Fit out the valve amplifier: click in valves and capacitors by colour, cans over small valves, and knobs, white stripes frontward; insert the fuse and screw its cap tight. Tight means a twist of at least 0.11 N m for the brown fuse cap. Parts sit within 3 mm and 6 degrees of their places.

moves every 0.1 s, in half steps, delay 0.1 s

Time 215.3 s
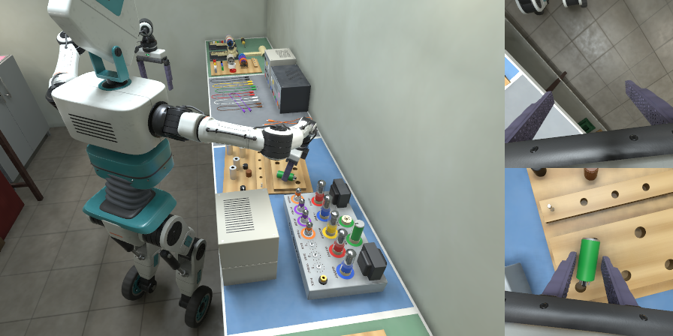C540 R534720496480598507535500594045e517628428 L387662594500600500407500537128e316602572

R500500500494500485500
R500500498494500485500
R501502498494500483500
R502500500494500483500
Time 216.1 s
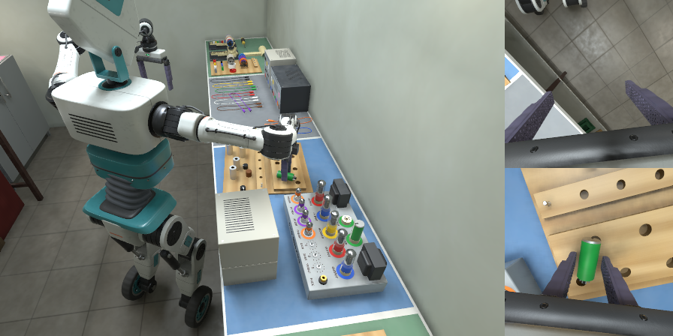C540 R535720496504600499535500594045e516627428 L387662594500600500407500537128e316602572

R502500500494500485500
R500500500494500483500
R500500500494500483500
R501500498494500483500
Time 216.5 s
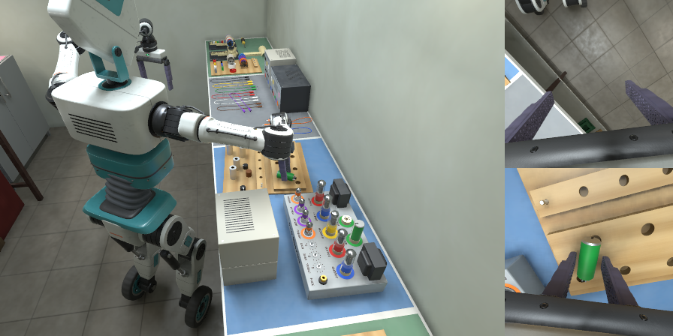C540 R535720496517598494535499594045e517628429 L387662594500600500407500537128e316602572

R501502498492500483500
R500502500492500483500
R500500502494500483500
R500500500494500483500
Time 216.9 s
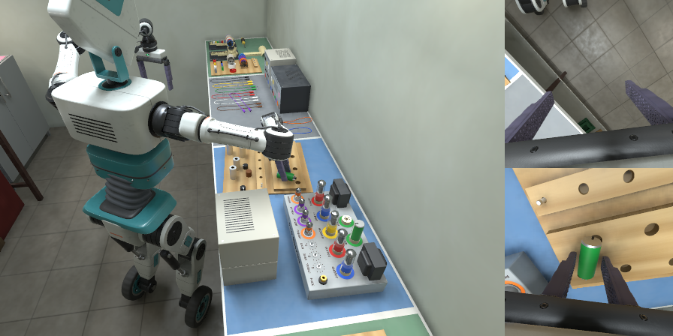C540 R535720496529595489535500594045e518631432 L387662594500600500407500537128e316602572

R502500500494500483500
R500500500493500481500
R500500498492500481500
R502502500491500479500
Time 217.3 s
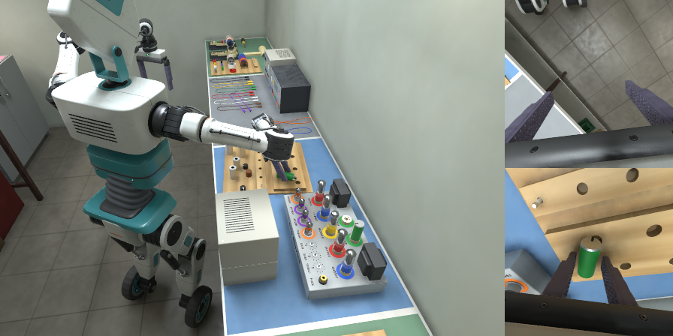C540 R535720496542590485535499594045e518635435 L387662594500600500407500537128e316602572

R502502500493500479500
R502502500493500479500
R501502498492500481500
R500502498492500485500
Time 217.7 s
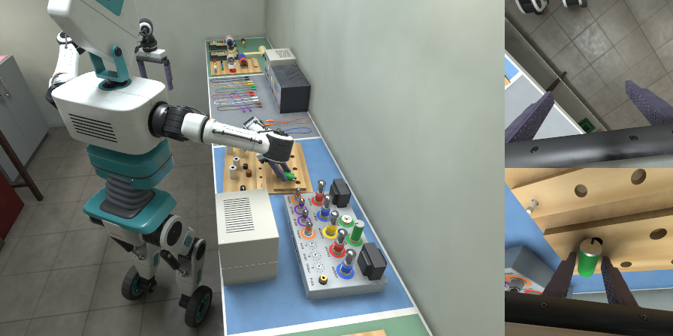C540 R535720496555581480535499594045e519640441 L387662594500600500407500537128e316602572

hold
hold
hold
R500500502500500500460
R500500502500500500460
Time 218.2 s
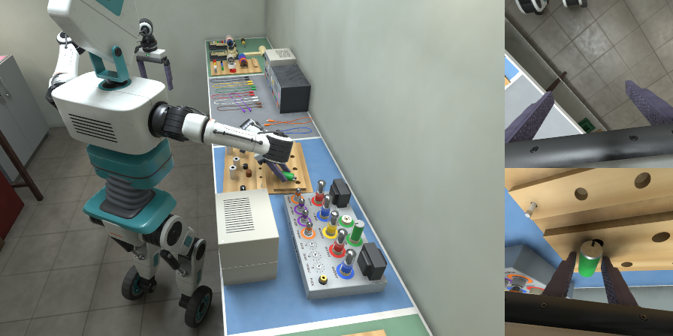C540 R535720496559578478535500594045e519643443 L387662594500600500407500537128e316602572

R500500500500500500460
hold
R500500500500500500490
R500500500500500500490
R500500500500500500490
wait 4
R500488500500500502500
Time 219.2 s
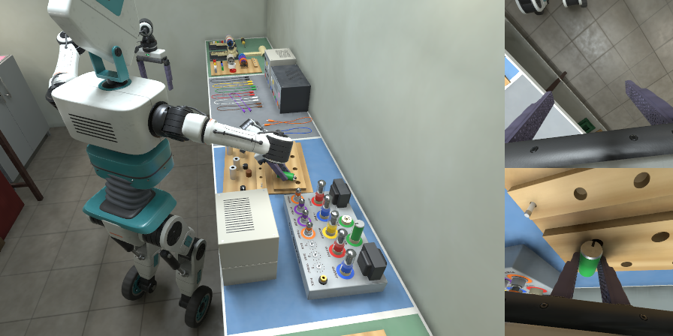C540 R536720496559578478535500594031e519643443 L387662594500600500407500537128e316602572

R500478500503500505500
R498478500505500513500
R498486500507500523500
R498490500511500528500
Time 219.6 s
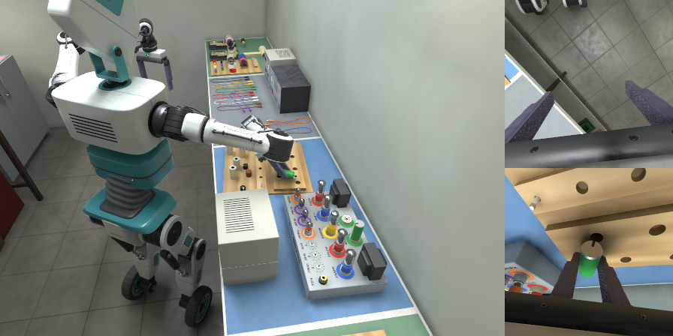C540 R535717496555581480535500594031e519640441 L387662594500600500407500537128e316602572

R497488503512500532500
R493486504512500534500
R491486504514500534500
R493486504515500536500
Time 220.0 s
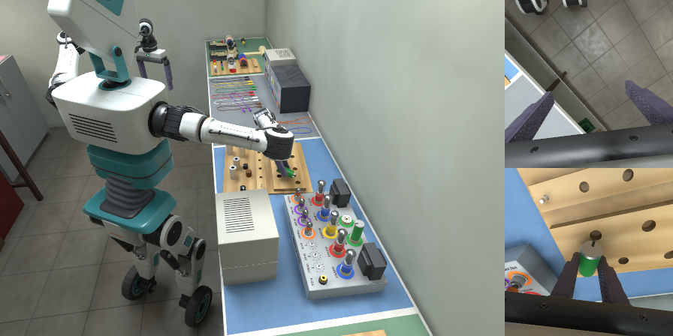C540 R534715496534593487535500594031e518632433 L387662594500600500407500537128e316602572

R493486506513500536500
R491488506512498534500
R491490506511498530500
R491490506510500526500
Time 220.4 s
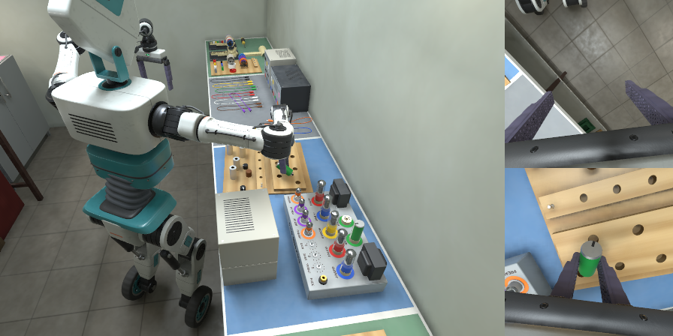C540 R533712497509600497534500594031e516626428 L387662594500600500407500537128e316602572

R493492504510500524500
R495496503509500521500
R494498501506500517500
R494498501504500518500
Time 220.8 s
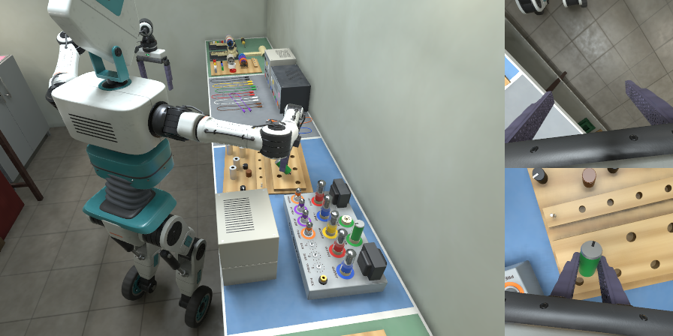C540 R531710499490599504534499594031e516625426 L387662594500600500407500537128e316602572

R495496503506500517500
R495496503506500515500
R496498501506500515500
R496500501506500515500
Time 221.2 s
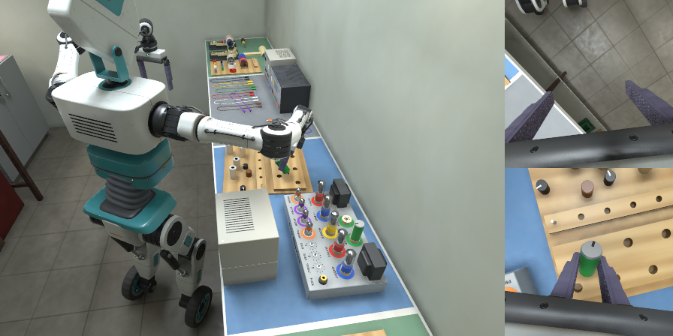C540 R530709499478597508534500594031e516625427 L387662594500600500407500537128e316602572

R497498503506500515500
R495498503506500515500
R494498501506500515500
R496500501506500517500
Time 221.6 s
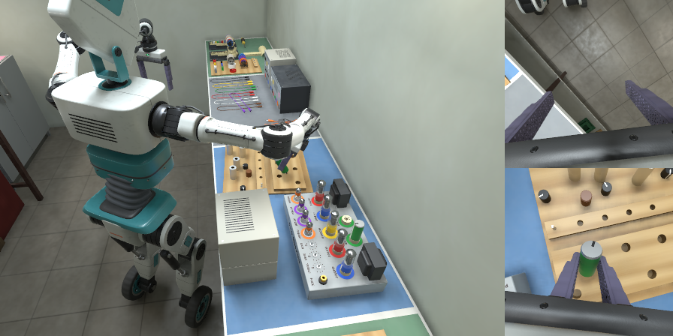C540 R529709500466593513534500594031e516627428 L387662594500600500407500537128e316602572

R497500503506500517500
R497500503506500515500
R497500503506500515500
R497500503506498517500
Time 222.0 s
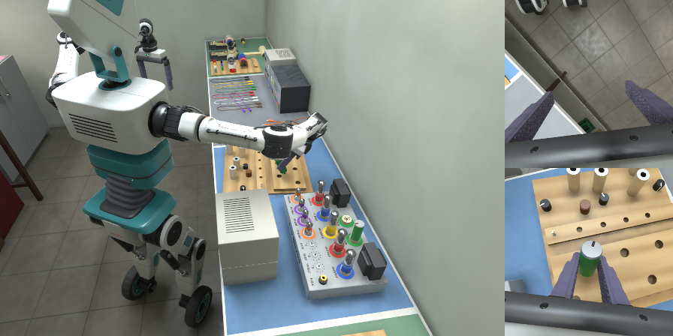C540 R528709500455588517534500594031e517629430 L387662594500600500407500537128e316602572

R497502503506498517500
R496502501507500521500
R496502501508500525500
R497504503510500526500
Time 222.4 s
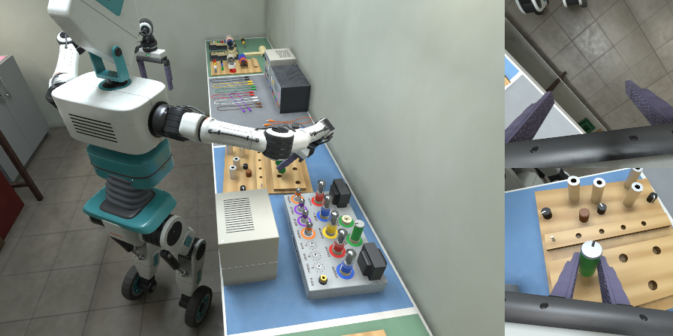C540 R527709501443580521534500594031e518632433 L387662594500600500407500537128e316602572

R497506503510500526500
R498510500507500521500e504526534
R498512499504500516500
hold
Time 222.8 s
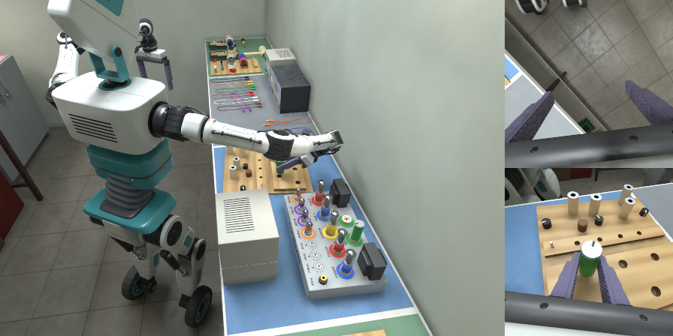C540 R527711501429566526534500594031e519639441 L387662594500600500407500537128e316602572

hold
R500500500
hold
hold
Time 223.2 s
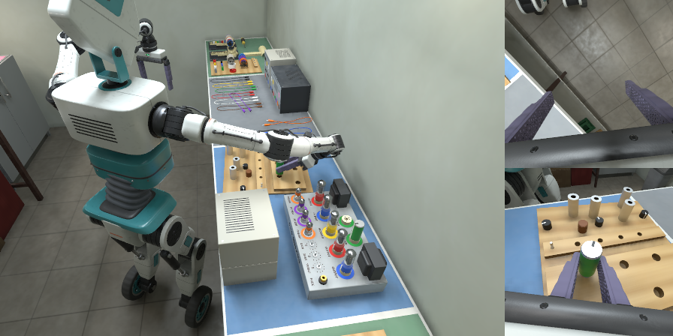C540 R527712501427563526534500594031e519641443 L387662594500600500407500537128e316603572

R500504500
R500508502
R500510502
R500512500
R500514498
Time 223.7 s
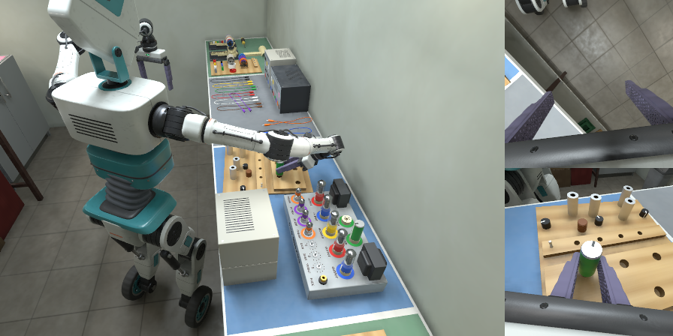C540 R527713501427563526534500594031e519641443 L387662594500600500407500537128e316603572

R500512500
R500510500
R500510500
hold
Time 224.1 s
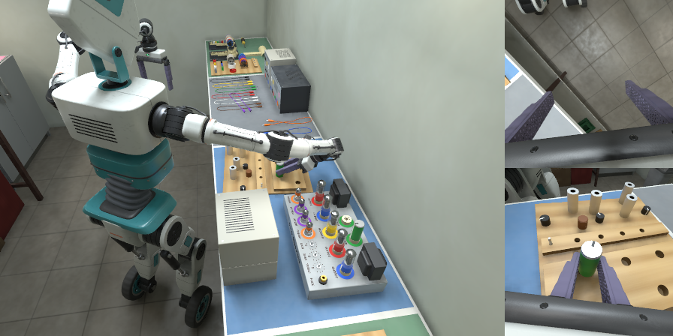C540 R527716501427563526534500594031e519643444 L387662594500600500407500537128e316603572

hold
hold
R500500500500500500515
hold
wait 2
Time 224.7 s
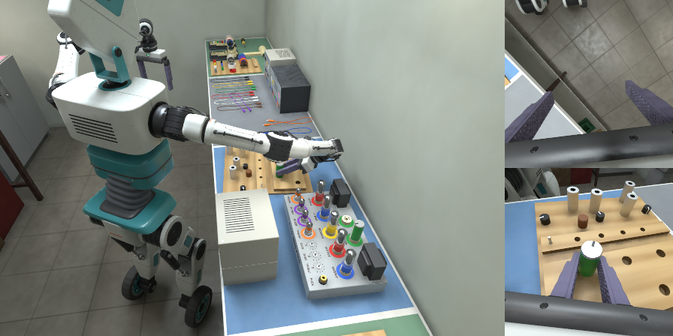C540 R527716501427563526534500594031e519643445 L387662594500600500407500537128e316603572

hold
hold
R500500500500500498500
R500500500498500492500
R502498500494500485500
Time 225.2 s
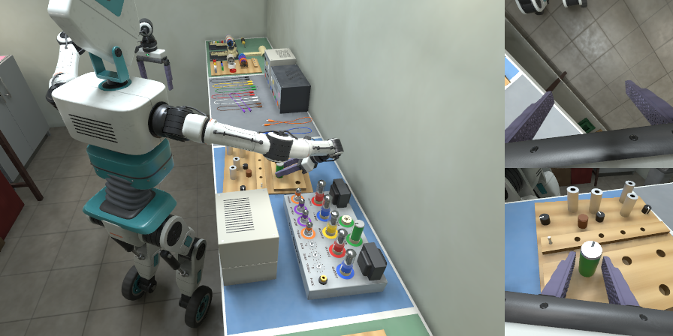C540 R526716501427564526534500594046e519643444 L387662594500600500407500537128e316603572

R502494500493500481500
R500490500493500477500
R502486500489500472500
R502480500488500468500
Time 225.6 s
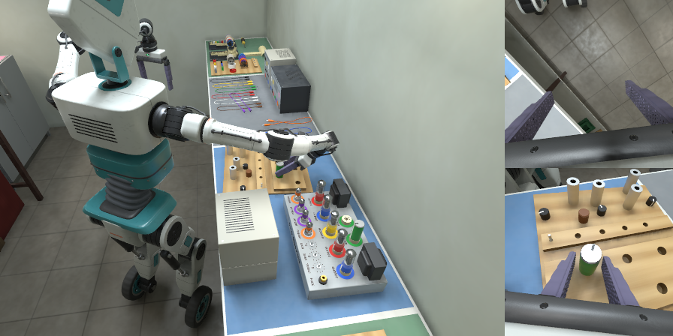C540 R527715501437574523534500594046e519637438 L387662594500600500407500537128e316603572

R502474500488500466500
R501472498488500466500
R502472500488500468500
R500472500488500468500
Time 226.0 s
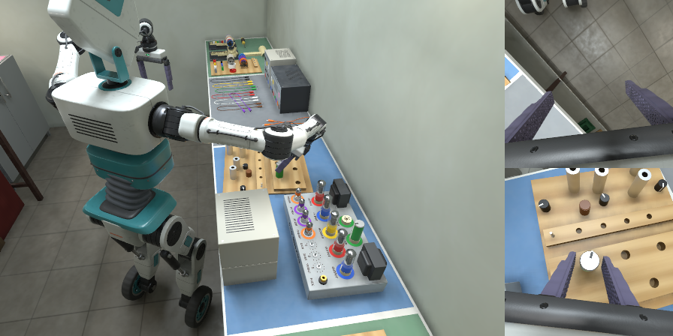C540 R527710501458590515533500594046e517629430 L387662594500600500407500537128e316603572

R500474500488500468500
R502478500489500470500
R502484500492500473500
R502488500493500479500
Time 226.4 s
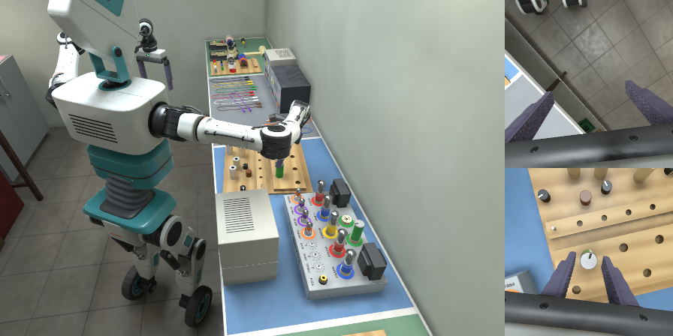C540 R527705501481598507534500594046e516626426 L387662594500600500407500537128e316603572

R501492498494500483500
R500496498492498485500
R500498500495500487500
R500500502498500490500
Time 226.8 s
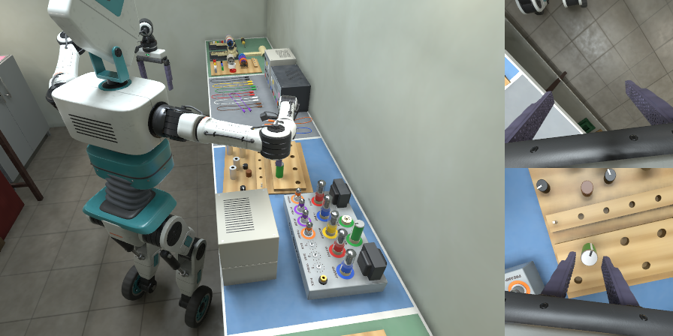C540 R528703500496600502533500594046e516625426 L387662594500600500407500537128e316603572

hold
hold
hold
R500520500
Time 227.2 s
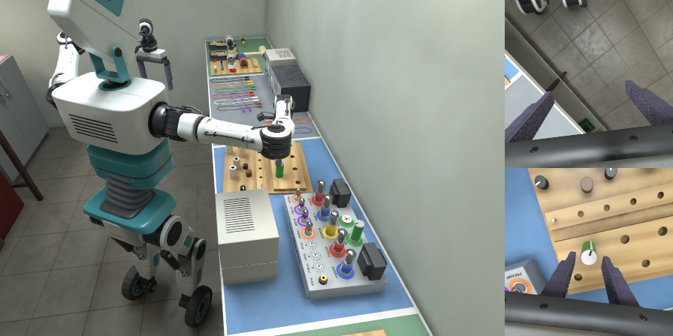C540 R528703500501600501533499594046e516626426 L387662594500600500407500537128e316603572

R500542500
R500560500
R500568500
R500560500
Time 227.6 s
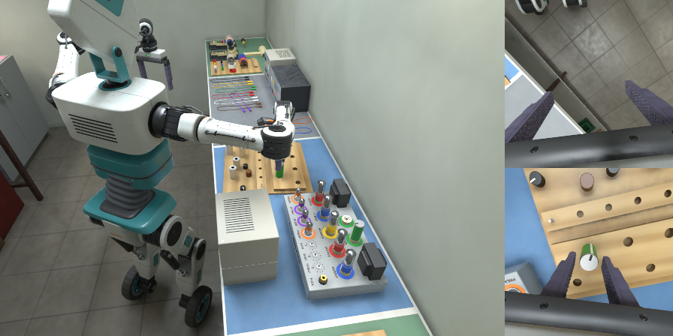C540 R528711501500600500533500594046e516627428 L387662594500600500407500537128e316603572

R500546500500500500500
R500524500
R500508500
hold
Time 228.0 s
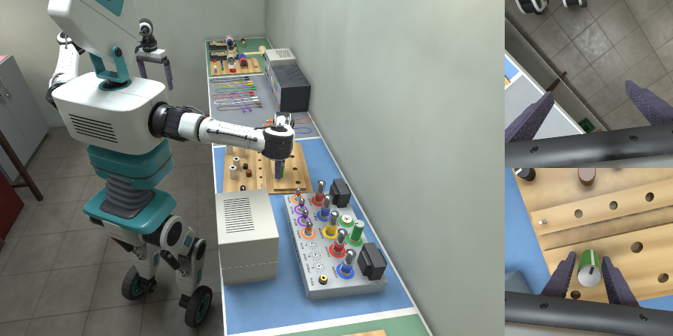C540 R528721500500600500533500594046e517629430 L387662594500600500407500537128e316603572

R500500500500500500460
R500500500500500500460
R500500500500500500460
hold
R500500500500500500468
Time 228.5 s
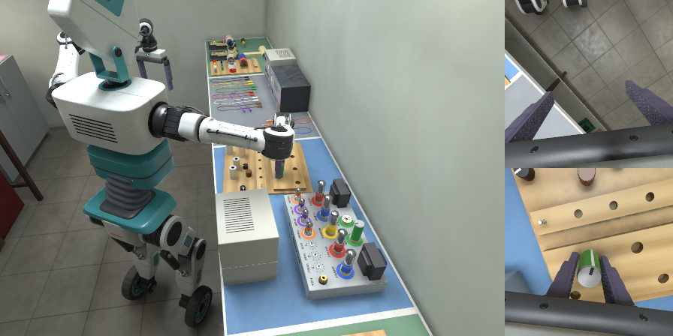C540 R528721501500600500533500594032e517629430 L387662594500600500407500537128e316603572

hold
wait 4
R500478500
R500456500
R503434495
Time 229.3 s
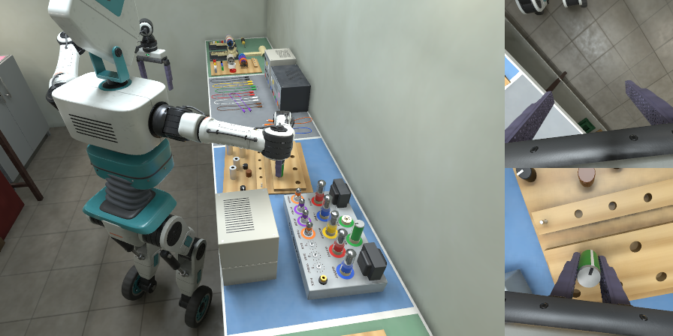C540 R528718501500600500533499594032e517629429 L387662594500600500407500537128e316603572

R506424490
R512422483500498500500
R519428475500494500500
R528432463498492500500
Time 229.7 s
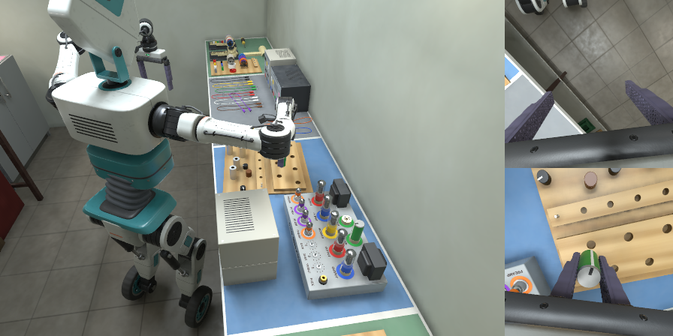C540 R529704499501600501533499595032e515624425 L387662594500600500407500537128e316603572

R536434452498490500500e484486467
R542442443500486500500e479486464
R547450438500484500500e477478464
R553458428498482500500e475478465
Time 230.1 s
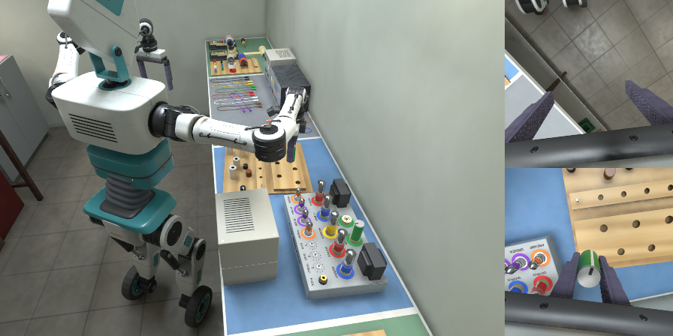C540 R538688487500600501523499597032e511620417 L387662594500600500407500537128e316602572

R558464423498482500500
R561470418500480500500
R562474416500480498500
R562480416500480498500
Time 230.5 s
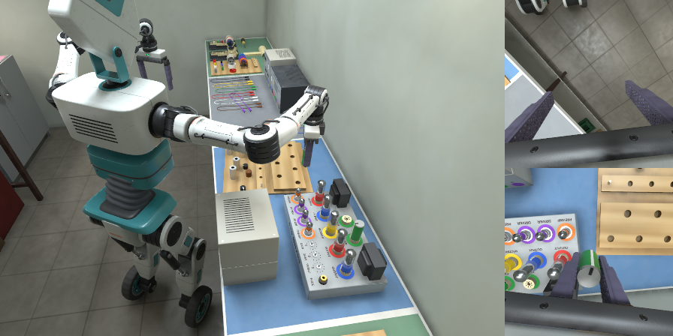C540 R549681472499600501511499599032e506616410 L387662594500600500407500537128e316603572

R564486415498478499500
R564492415498478499500
R564498415500480498500
R562508416500480498500
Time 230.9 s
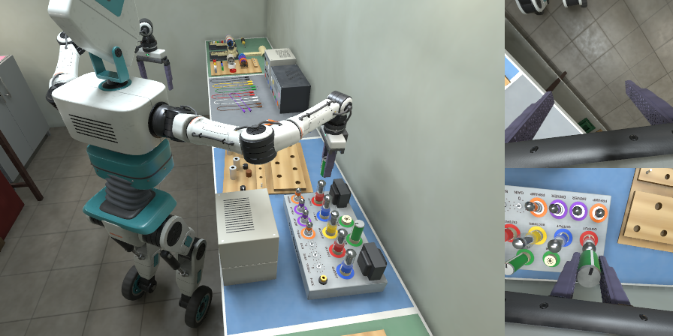C540 R565678451500600501493499600032e503614408 L387662594500600500407500537128e316603572

R557516421498480499500
R550526433498482499500
R543536445498486499500
R533546457500490498500
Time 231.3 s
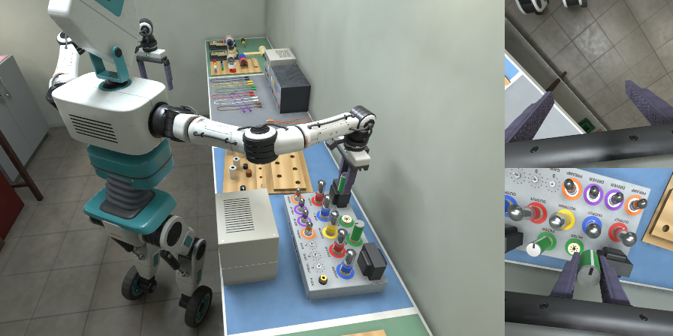C540 R576682435500600501480499598032e505616409 L387662594500600500407500537128e316603572

R526556469500492498500
R520564479
R511566487
R504558493
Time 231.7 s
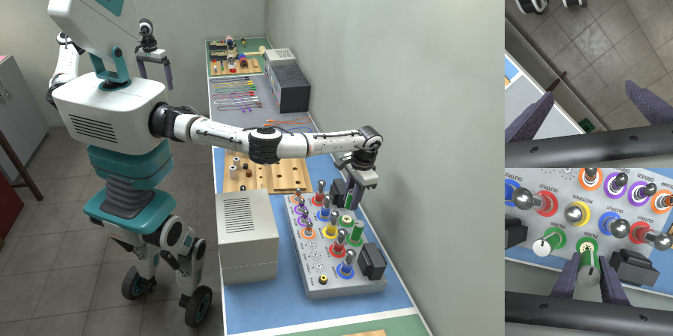C540 R581693429500600501475499597032e508619413 L387662594500600500407500537128e316603572

R501546498
R500524500
hold
R500500500
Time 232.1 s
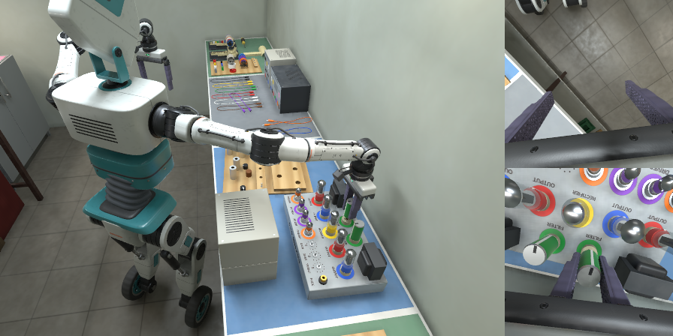C540 R582703428500600501475500597032e509621414 L387662594500600500407500537128e316603572

R500500500
hold
R498504500500498500500
R498508500
R498510500
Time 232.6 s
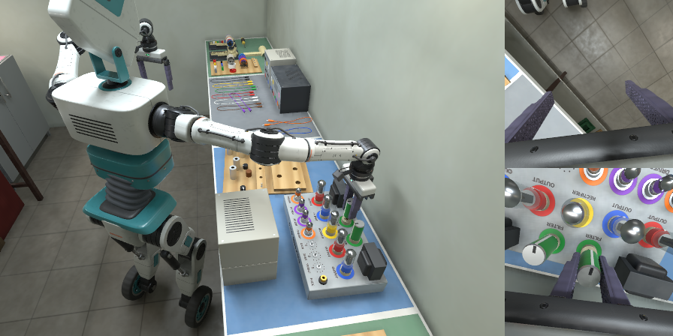C540 R582703428500600500475500597032e509621414 L387662594500600500407500537128e316603572

R500508500
R500508500
R500508500
hold
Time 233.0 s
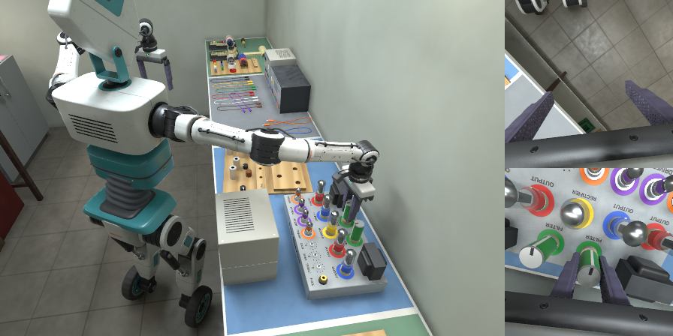C540 R582705428500600501475500597032e509621414 L387662594500600500407500537128e316603572

hold
hold
R500512500
R500522500
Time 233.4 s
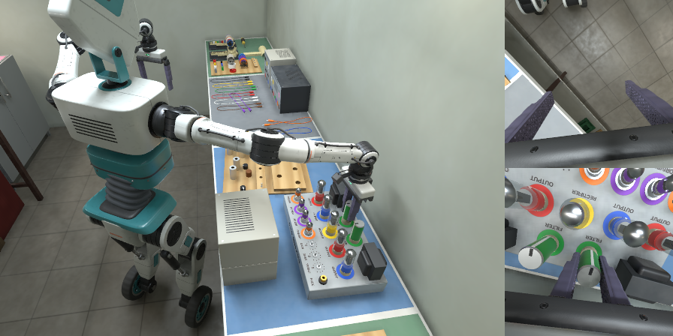C540 R582706428501600501475500597032e509621414 L387662594500600500407500537128e316603572

R500528500
R500532500
R500532500
hold
